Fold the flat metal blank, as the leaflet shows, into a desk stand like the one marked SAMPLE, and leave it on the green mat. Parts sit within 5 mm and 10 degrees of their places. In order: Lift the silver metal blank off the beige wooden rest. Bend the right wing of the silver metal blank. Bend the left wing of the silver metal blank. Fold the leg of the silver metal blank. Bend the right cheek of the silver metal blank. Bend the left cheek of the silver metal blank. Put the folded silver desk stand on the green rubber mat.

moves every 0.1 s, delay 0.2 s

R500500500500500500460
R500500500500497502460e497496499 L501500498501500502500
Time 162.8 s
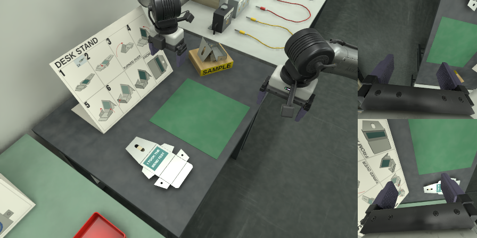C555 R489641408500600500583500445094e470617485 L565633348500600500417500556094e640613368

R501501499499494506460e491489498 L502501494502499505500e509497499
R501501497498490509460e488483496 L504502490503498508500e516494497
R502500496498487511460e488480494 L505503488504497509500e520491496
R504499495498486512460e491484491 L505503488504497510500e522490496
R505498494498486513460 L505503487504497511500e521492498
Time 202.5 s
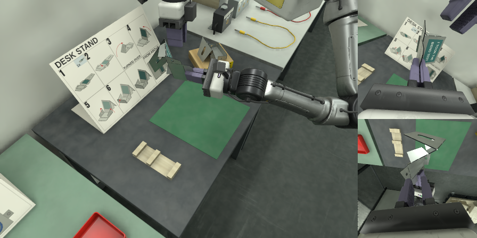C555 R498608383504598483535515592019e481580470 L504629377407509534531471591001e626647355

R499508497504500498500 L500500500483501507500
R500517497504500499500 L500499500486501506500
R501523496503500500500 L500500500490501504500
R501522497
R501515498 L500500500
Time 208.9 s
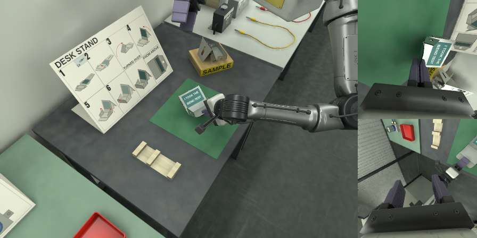C555 R501602393479565427529576558060e466584495 L523682383465579551455438565001e621645353

L503515496483500488500
L502516497483500488500
L502516498483500488500
L501516498483500488500
L501516499483500488500
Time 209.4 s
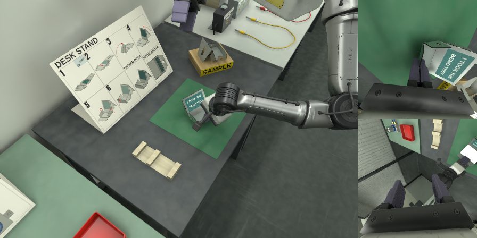C555 R501602394479565427529576558060e465584495 L525689380482595525446469578001e614643352

L500514499485500489500
L500512500487500491521
L500507500492500494500
hold
hold
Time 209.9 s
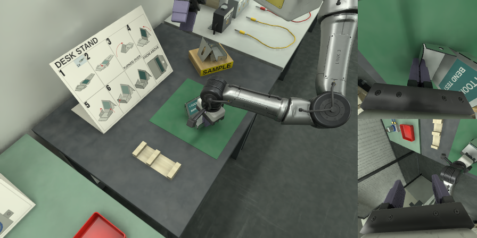C555 R501602394479565427529576558060e466584495 L526696379500600499443500582001e603645354

hold
hold
hold
hold
L501485500
L501468499500500500538
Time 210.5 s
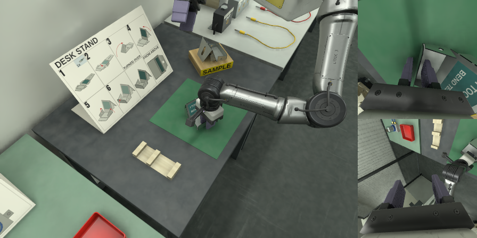C555 R501602394479565427529576558060e465584495 L526697380502600497443504582022e602645355

L502453495
L505450491
L508454488
L510464487e507479488
L506479491
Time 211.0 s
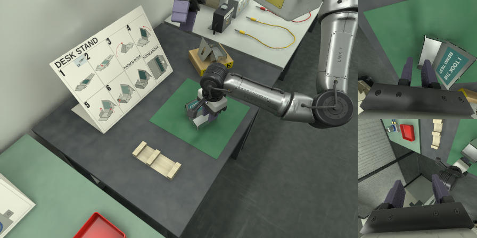C555 R501602394479565427529576558060e465584495 L527681378502600496443504582026e602639351

hold
L500500500
hold
hold
hold
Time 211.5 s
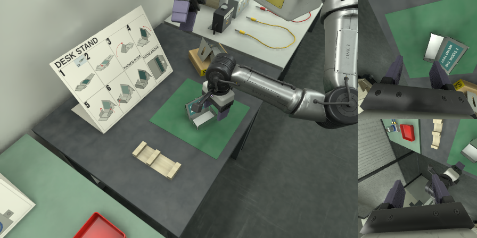C555 R501602394479565427529576558060e465584495 L529671374502600497443504582060e605634348

hold
hold
hold
hold
hold
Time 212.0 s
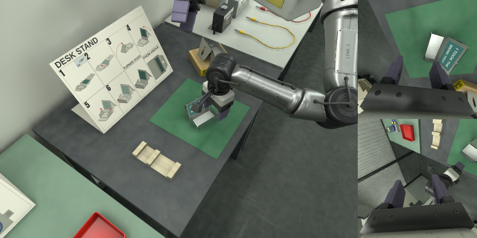C555 R501602394479565427529576558060e465584495 L529671374502600497443504582060e605634348

hold
hold
hold
hold
hold
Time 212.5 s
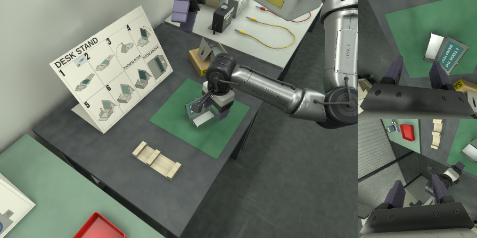C555 R501602394479565427529576558060e465584495 L529671374502600497443504582060e605634348

done
